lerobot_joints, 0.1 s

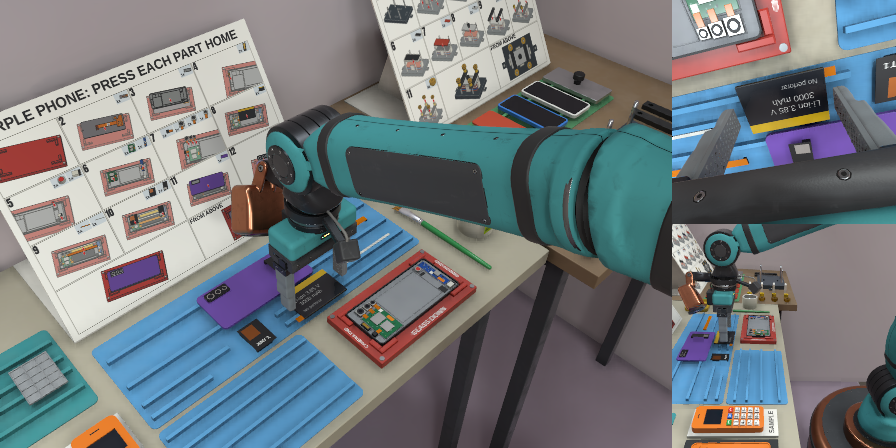R joints 22 -3 116 0 67 -2, 559 -205 26, 0 0 -100, 36 93 0, 84. Camera 264 336 702, 32 -66 -68, -90 -44 0
{"j1.pos": 22.4, "j2.pos": -2.9, "j3.pos": 116.3, "j4.pos": 0.2, "j5.pos": 66.5, "j6.pos": -1.5, "grip.pos": 76}

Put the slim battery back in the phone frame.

{"j1.pos": 22.4, "j2.pos": -2.6, "j3.pos": 117.0, "j4.pos": 0.2, "j5.pos": 65.4, "j6.pos": -1.5, "grip.pos": 76}
